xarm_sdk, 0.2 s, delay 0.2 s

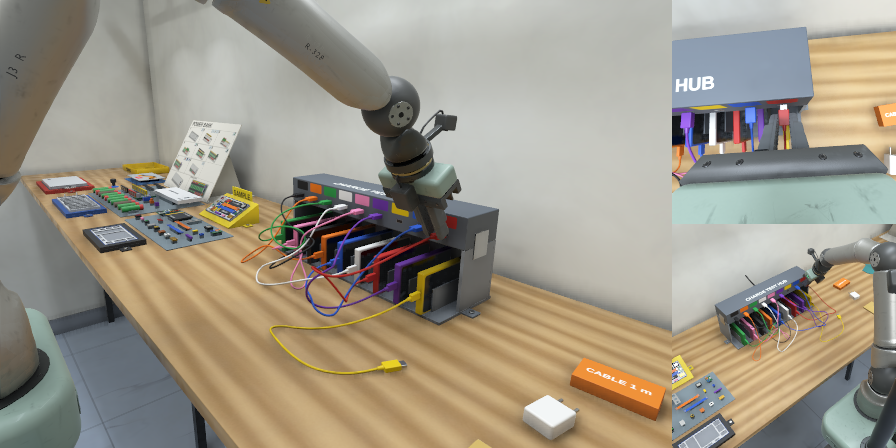R 640 -204 150, 53 0 -85, 0 -100 0, 15. Base. Camera 89 -596 344, 63 73 -28, 76 -65 1
arm.set_servo_cartesian([640.1, -203.5, 149.9, 179.9, -32.1, 0.0])
arm.set_gripper_position(116)
base.move(0.0, 0.0, 0.0)

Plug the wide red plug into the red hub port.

arm.set_servo_cartesian([654.7, -203.6, 150.1, 179.9, -32.3, 0.0])
arm.set_gripper_position(0)
base.move(0.0, 0.1, 0.0)
